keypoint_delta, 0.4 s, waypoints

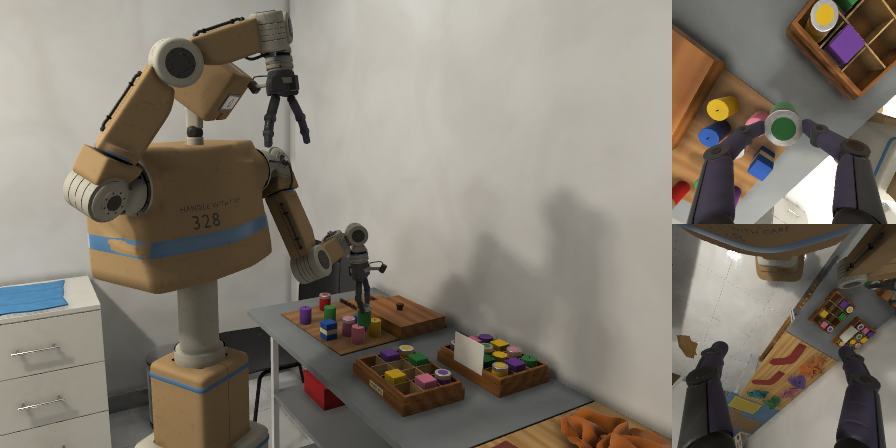R -105 72 1244, 12 99 -7, 50 0 87, 126, tips 0 -74 146, 0 74 147. L 98 622 1679, 13 99 -4, -30 0 -95, 37, tips 0 27 146, 0 -27 146. Base. Camera 781, 0 21 98, 100 -1 0

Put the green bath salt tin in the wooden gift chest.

R500500500500500500500500500 L571500363505499512496500484t500478492i500532487 B500500500
